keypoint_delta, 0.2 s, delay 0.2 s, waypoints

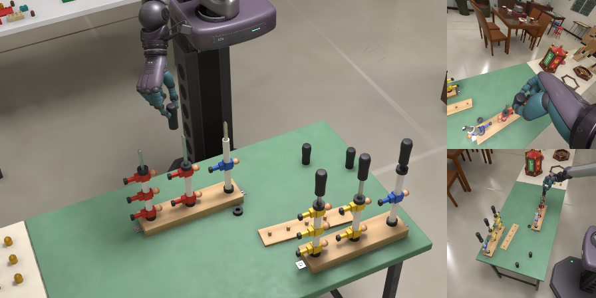R -176 1095 1338, 34 93 -16, -43 0 -90, 12, tips 15 28 124, 15 66 125, 7 45 63, -10 42 56, -22 41 51. Base. Camera 1464, -3 68 73, 100 4 0

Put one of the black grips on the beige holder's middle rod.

R497501497493500488503500510t501517495i502485495m500499501r500499501l500500500 B500500500
